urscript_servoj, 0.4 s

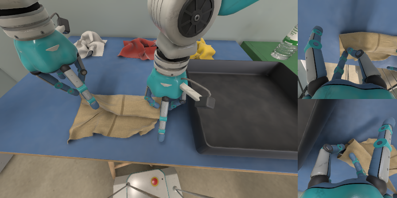R joints 74 30 -96 111 69 -69 26, 320 -76 24, 0 0 -100, 28 96 0, 19, tips 0 -18 123, 92 0 112, 0 15 122, -96 0 109. L joints 67 43 -80 114 -108 81 38, 363 133 79, 0 0 -100, 67 -74 0, 0, tips 0 7 125, 75 0 122, 0 -5 127, -75 0 122. Torso joints 491. Base. Head -9 52. Camera 151 -11 278, 61 -9 -78, -15 -99 0
servoj([1.2966, 0.5243, -1.6808, 1.9302, 1.1969, -1.2114, 0.4591]) # right
rq_move(216) # right
set_thumb([0.000, -0.018, 0.123]) # right
set_index([0.092, 0.000, 0.112]) # right
set_middle([0.000, 0.015, 0.122]) # right
set_ring([-0.096, 0.000, 0.109]) # right
servoj([1.1752, 0.7446, -1.3897, 1.9959, -1.8854, 1.4132, 0.6563]) # left
rq_move(255) # left
set_thumb([0.000, 0.007, 0.125]) # left
set_index([0.075, 0.000, 0.122]) # left
set_middle([0.000, -0.005, 0.127]) # left
set_ring([-0.075, 0.000, 0.122]) # left
set_torso([0.491])
set_base([0.000, 0.000, 0.0000])
set_head([-0.1503, 0.9021])

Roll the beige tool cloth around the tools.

servoj([1.2886, 0.5181, -1.6873, 1.9169, 1.1926, -1.2087, 0.4561]) # right
rq_move(200) # right
set_index([0.095, 0.000, 0.109]) # right
set_middle([0.000, 0.022, 0.126]) # right
servoj([1.1757, 0.7447, -1.3891, 1.9945, -1.8841, 1.4133, 0.6547]) # left
set_thumb([0.000, -0.013, 0.113]) # left
set_index([0.075, 0.000, 0.121]) # left
set_middle([0.000, 0.022, 0.109]) # left
set_ring([-0.075, 0.000, 0.121]) # left
